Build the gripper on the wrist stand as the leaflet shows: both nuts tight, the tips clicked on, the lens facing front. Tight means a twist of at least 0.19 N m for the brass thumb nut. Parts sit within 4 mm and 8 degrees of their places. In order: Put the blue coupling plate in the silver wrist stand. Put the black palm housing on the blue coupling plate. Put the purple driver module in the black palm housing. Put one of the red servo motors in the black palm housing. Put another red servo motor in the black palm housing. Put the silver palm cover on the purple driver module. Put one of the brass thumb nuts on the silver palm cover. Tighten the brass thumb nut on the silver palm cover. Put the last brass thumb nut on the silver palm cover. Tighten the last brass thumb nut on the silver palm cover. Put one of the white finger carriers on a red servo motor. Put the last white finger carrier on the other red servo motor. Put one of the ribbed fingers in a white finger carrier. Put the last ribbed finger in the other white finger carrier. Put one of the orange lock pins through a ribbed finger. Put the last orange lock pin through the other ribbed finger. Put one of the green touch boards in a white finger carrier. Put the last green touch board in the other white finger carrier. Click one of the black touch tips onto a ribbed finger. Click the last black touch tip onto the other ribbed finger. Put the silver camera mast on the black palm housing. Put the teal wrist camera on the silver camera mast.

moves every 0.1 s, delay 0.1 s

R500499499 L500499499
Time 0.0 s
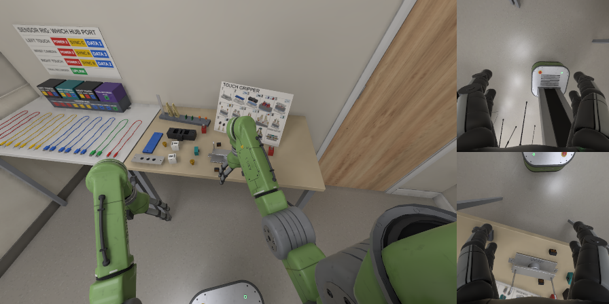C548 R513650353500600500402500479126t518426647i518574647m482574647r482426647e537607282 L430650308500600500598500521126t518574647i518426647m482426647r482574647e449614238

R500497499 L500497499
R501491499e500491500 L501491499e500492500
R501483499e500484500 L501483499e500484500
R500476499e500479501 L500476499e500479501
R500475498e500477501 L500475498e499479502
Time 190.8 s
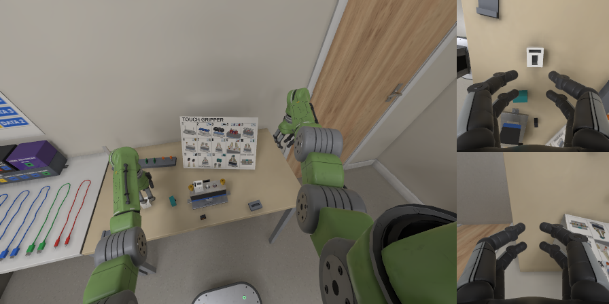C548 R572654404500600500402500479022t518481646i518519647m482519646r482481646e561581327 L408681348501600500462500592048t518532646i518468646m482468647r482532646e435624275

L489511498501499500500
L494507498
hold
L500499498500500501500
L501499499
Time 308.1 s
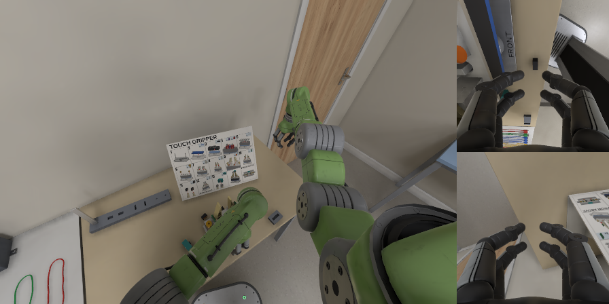C548 R572653404500600500402500479022t518481646i518519647m482519646r482481646e560578328 L504679294476596484557500418028t518522647i518478647m482478647r482521646e468608248

L488519490498497503500
L493516494499498502500
L496509497
hold
hold
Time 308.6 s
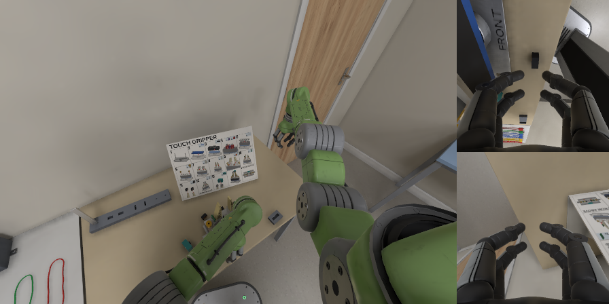C548 R572653404500600500402500479022t518481646i518519647m482519646r482481646e560578328 L499688291473594479561500420028t518522647i518478647m482478647r482521646e467611247

hold
L501508497t500499500i500502500m500502500r500499500
L502517497t500494498i500509497m500509497r500492498
L501520497500501500500t500498500i500502500m500502500r500499500
L500518498t500497499i500505499m500505499r500496499
L499512499t500491497i500513496m500513496r500487496
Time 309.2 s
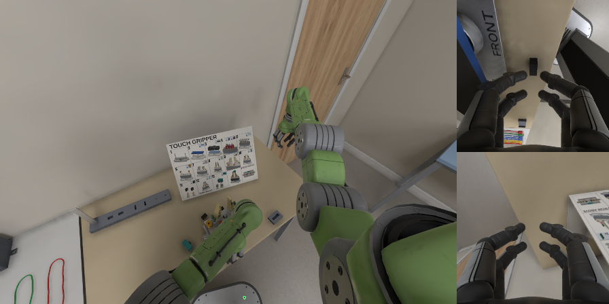C548 R572653404500600500402500479022t518481646i518519647m482519646r482481646e560578328 L500693291472594479560500420019t518518646i518483645m482483645r482517645e468614248

L499506499t500497501i500503501m500503501r500497501
Lt500502502i500501502m500501502r500499502
L499501499t500505502i500495502m500500503r500500503
Lm500503501r500497501
Lt500502500i500497500m500505500r500495500
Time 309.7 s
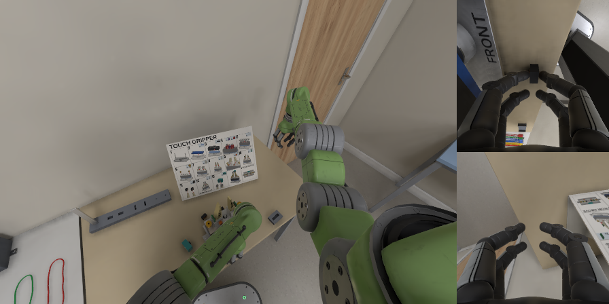C548 R572653404500600500402500479022t518481646i518519647m482519646r482481646e560578328 L500697290472594479560500420015t518517647i518486647m482488647r482513647e468616248

Lm500506500r500494500
Lm500505500r500495500
Lt500493498i500508498m500507497r500493497
Lt500484494i500521491m500519489r500481489
Lt500496500i500504500m500502499r500497499
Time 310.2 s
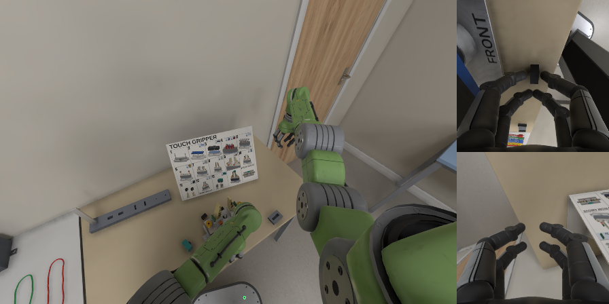C548 R572653404500600500402500479022t518481646i518519647m482519646r482481646e560578328 L500697291472594480560500420016t518518646i518485646m482494647r482507647e468616248

Lt500499500i500503500m500506498r500494498
Lt500490496i500515493m500518491r500482491
L499498498t500481491i500527485m500529482r500471482
L499494498t500480490i500528484m500531480r500469480
L500489499t500479489i500528484m500532479r500469480
